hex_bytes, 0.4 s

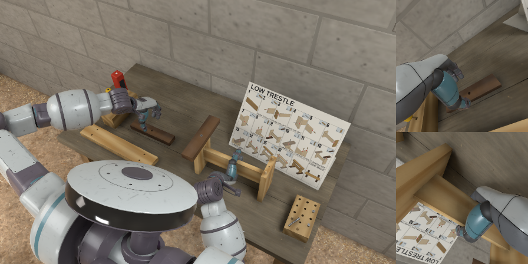R 112 1123 807, 44 -17 88, 7 99 15, 25, tips 22 29 149, 29 82 152, 6 66 151. L -263 1136 1018, 0 100 0, -51 0 -86, 66, tips 21 -15 153, 30 -101 155, 6 -101 154. Base. Camera 1222, -3 77 64, 100 4 0

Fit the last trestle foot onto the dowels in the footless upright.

800800800800800800EB680080080080080080080080080080481D98F80080080071E800800800800800800800800800800800800
